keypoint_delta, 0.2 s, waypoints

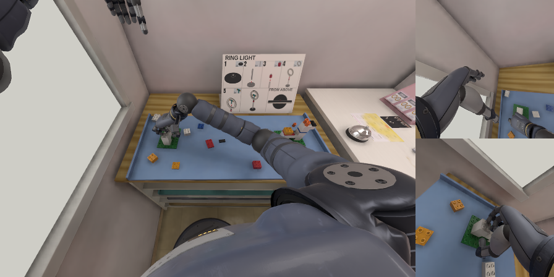R -183 506 393, -3 100 1, -99 -3 15, 27, tips 16 18 106, 16 76 108, 6 44 74, -10 40 66, -21 39 59. L -198 117 493, 0 100 0, 56 0 -83, 96, tips 15 12 123, 21 -106 124, 4 -106 125, -13 -107 122, -28 -104 102. Head -24 53. Camera 1429, 0 80 60, 100 0 0

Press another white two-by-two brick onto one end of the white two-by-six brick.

R500493502498500501507501500t500500500i499500502m500500499r500500500l500500499 L500500501501501500501501500
